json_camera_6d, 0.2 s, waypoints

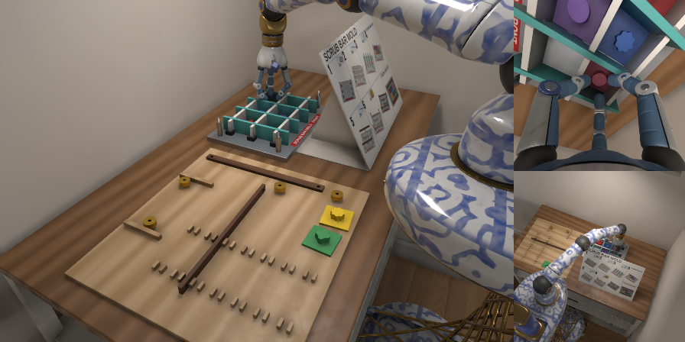R 44 -229 1101, 1 82 57, -89 -26 38, 30, tips 0 -23 146, 20 11 146, -20 11 146. Base. Camera 522, -2 -81 -59
{"arm": {"position": [0.044, -0.229, 1.101], "rotation": [-0.463, 0.504, -0.729, -0.886, -0.259, 0.384], "gripper": 0.030, "thumb": [0.000, -0.023, 0.146], "index": [0.020, 0.011, 0.146], "middle": [-0.020, 0.011, 0.146]}, "base": [0.000, 0.000, 0.000]}

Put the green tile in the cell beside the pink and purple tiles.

{"arm": {"position": [0.044, -0.233, 1.098], "rotation": [-0.463, 0.504, -0.729, -0.886, -0.258, 0.384], "gripper": 0.031, "thumb": [0.000, -0.023, 0.146], "index": [0.021, 0.012, 0.146], "middle": [-0.020, 0.011, 0.146]}, "base": [0.000, 0.000, 0.000]}
